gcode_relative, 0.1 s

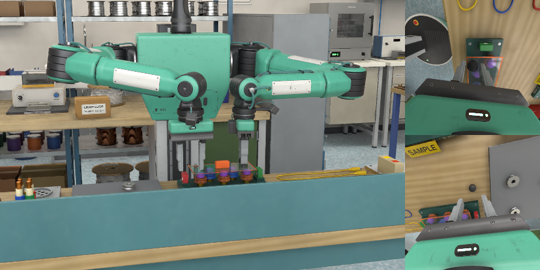R 637 -46 105, -1 0 -100, 6 -100 0, 44. L 490 130 77, 0 0 -100, 99 -12 0, 33. Base. Camera 1965 -222 500, -96 15 -23, 15 99 0

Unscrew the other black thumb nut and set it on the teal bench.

T2 G91 G1 X-0.1 Y0.4 Z0.3 A0.0 B0.1 C-11.5 S33.1
